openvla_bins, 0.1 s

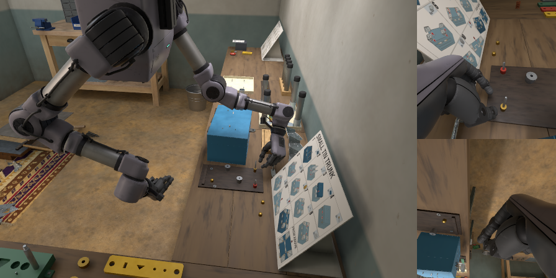R -140 147 1042, 54 -43 72, -25 74 63, 0, tips 9 45 121, 20 45 124, 5 44 68, -12 41 60, -27 38 55. L 235 104 1239, -50 74 46, -28 -64 72, 11, tips 15 -28 124, 22 -65 125, 5 -44 74, -11 -40 66, -27 -38 60. Base. Camera 1623, 0 -84 -55

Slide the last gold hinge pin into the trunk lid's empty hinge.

128 128 128 128 128 128 0 128 128 128 128 128 128 128 128 128 128 128 128 128 128 128 125 131 131 130 127 129 28 128 128 128 128 128 128 128 128 128 128 128 128 128 128 128 128 128 128
